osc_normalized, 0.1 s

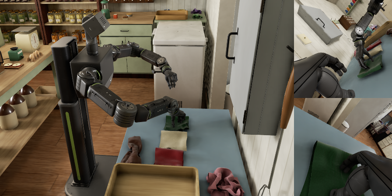R 530 -92 775, 0 -1 -100, 53 85 0, 46, tips 13 10 105, 20 69 105, 6 69 106, -8 34 55, -18 33 50. L 485 155 887, 25 -52 -82, -36 73 -57, 40, tips 13 -13 105, 20 -65 105, 5 -66 106, -8 -34 56, -18 -33 50. Base. Camera 561 -1469 1675, -13 87 -47, 99 13 -3

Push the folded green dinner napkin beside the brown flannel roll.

[-0.013, 0.001, 0.001, 0.000, 0.000, 0.000, -0.15, 0.000, 0.000, 0.000, 0.000, 0.000, 0.000, 0.000, 0.000, 0.000, 0.000, 0.000, 0.000, 0.000, 0.000, 0.000, 0.000, 0.000, 0.000, 0.000, 0.000, 0.000, 0.01, 0.000, 0.000, 0.000, 0.000, 0.000, 0.000, 0.000, 0.000, 0.000, 0.000, 0.000, 0.000, 0.000, 0.000, 0.000, 0.000, 0.000, 0.000]
